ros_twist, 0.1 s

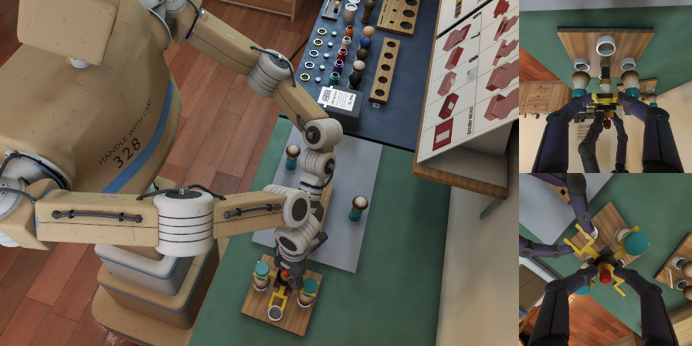R 474 -99 156, 0 0 -100, 72 -69 0, 21, tips 0 -19 146, 0 19 146. L 471 -33 128, 2 -74 -67, 100 3 0, 29, tips 0 23 146, 0 -23 146. Base. Camera 507 -470 1151, -16 52 -84, 95 33 2

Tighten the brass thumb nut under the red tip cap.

right_twist: {linear: {x: 0.000, y: 0.000, z: 0.000}, angular: {x: 0.00, y: 0.00, z: 0.00}}
right_gripper: {position: 0.007}
right_thumb: {thumb_x: 0.000, thumb_y: 0.000, thumb_z: 0.000}
right_index: {index_x: 0.000, index_y: 0.000, index_z: 0.000}
left_twist: {linear: {x: 0.008, y: 0.002, z: -0.001}, angular: {x: 0.00, y: 0.01, z: -0.11}}
left_gripper: {position: 0.014}
left_thumb: {thumb_x: 0.000, thumb_y: 0.000, thumb_z: 0.000}
left_index: {index_x: 0.000, index_y: 0.000, index_z: 0.000}
cmd_vel: {linear: {x: 0.000, y: 0.000}, angular: {z: 0.00}}
